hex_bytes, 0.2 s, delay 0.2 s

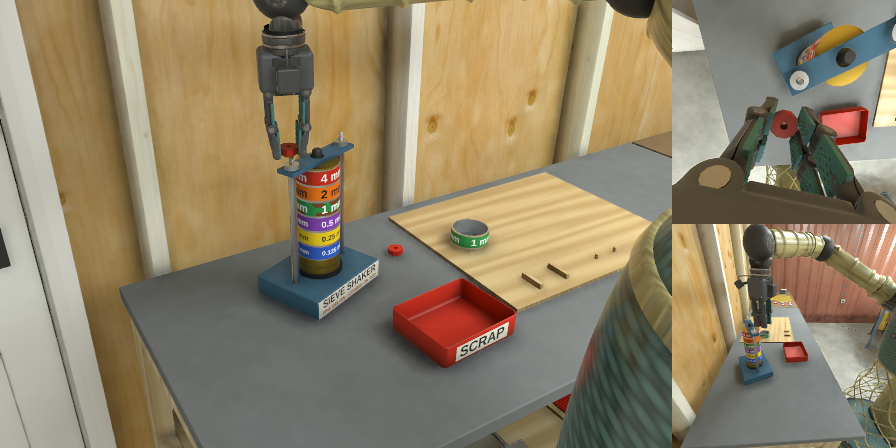R -77 378 969, 0 100 1, 99 0 17, 27. Camera 718, 0 48 88, 100 0 0

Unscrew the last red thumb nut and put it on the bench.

5B67EE95E802803972D08
